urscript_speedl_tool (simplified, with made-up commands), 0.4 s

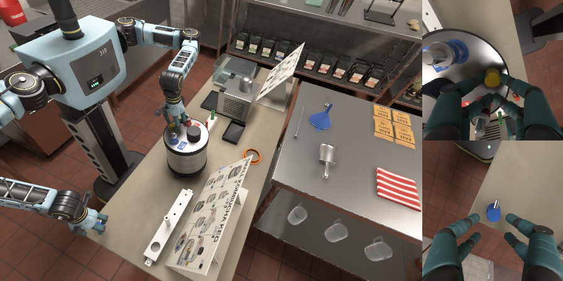R -380 843 242, 0 100 0, 100 0 6, 42, tips 19 -29 131, 19 29 131, -19 29 131, -19 -29 131. L -108 677 632, 0 100 0, -70 0 71, 18, tips 18 17 130, 19 -18 130, -19 -5 127, -19 6 127. Base. Camera 1682, 5 78 63, 100 -7 0

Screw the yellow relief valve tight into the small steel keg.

right: speedl(in_tool([0.000, 0.000, 0.000, 0.00, 0.00, 0.00]), a=5)
right: rq_move(159)
right: set_thumb([0.000, 0.000, 0.000])
right: set_index([0.000, 0.000, 0.000])
right: set_middle([0.000, 0.000, 0.000])
right: set_ring([0.000, 0.000, 0.000])
left: speedl(in_tool([0.006, -0.026, 0.001, -0.01, 0.00, 1.37]), a=5)
left: rq_move(248)
left: set_thumb([0.000, 0.000, 0.000])
left: set_index([-0.001, -0.003, 0.003])
left: set_middle([0.000, -0.003, 0.001])
left: set_ring([0.000, 0.003, 0.001])
set_base([0.000, 0.000, 0.000])
